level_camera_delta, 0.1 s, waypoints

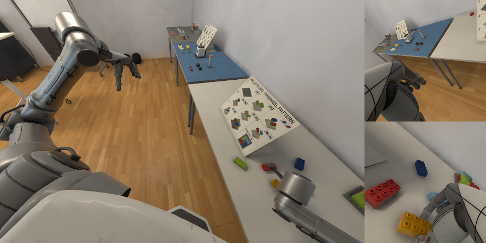R 467 642 151, 0 100 0, 97 0 25, 12, tips 15 31 133, 23 71 135, 7 47 77, -11 43 68. L -241 300 509, 0 100 0, -40 0 -91, 104, tips 9 10 133, 25 -112 135, 7 -113 135, -11 -113 131. Base. Camera 665, 0 75 67, 100 0 0

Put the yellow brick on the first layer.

R502491498500500500488t504536484i500465484m500500499r500500498 L500500499500500500500 B499500500
